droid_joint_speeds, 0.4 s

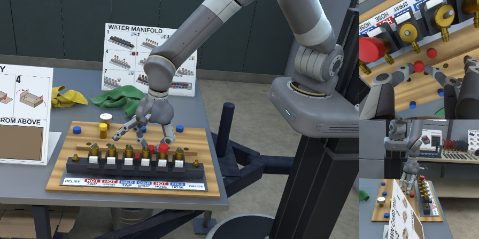R joints -29 40 -28 110 18 40 4, 580 51 67, 4 -2 -100, 85 -52 5, 23, tips 0 -24 175, 30 112 167, 0 22 177, -30 113 166. Torso joints 837. Camera 699 988 707, -18 -85 -49, -98 15 10

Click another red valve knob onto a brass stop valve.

[-0.32, 0.05, -0.42, -0.55, -0.24, 0.82, 0.91, 0.95, 0.000, 0.000, 0.000, 0.000, -0.025, 0.015, 0.000, 0.000, 0.000, 0.000, -0.026, 0.015, -0.001]
